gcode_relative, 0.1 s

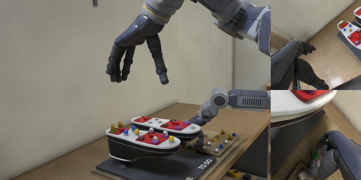R 537 -190 15, 0 -1 -100, 98 21 0, 19, tips 17 23 106, 17 71 107, 7 43 74, -10 40 66, -22 39 60. L 393 266 380, 0 0 -100, -100 0 0, 96, tips 15 12 123, 21 -106 124, 4 -106 125, -13 -107 122, -28 -104 102. Base. Camera 2 747 482, 64 -74 -20, -77 -64 -6

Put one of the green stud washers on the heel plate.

T1 G91 G1 X0.0 Y0.0 Z0.0 A0.0 B0.0 C0.0 S14.9
T1 M100 (thumb) 0.1 4.0 0.0
T1 M100 (index) 0.0 -4.1 0.1
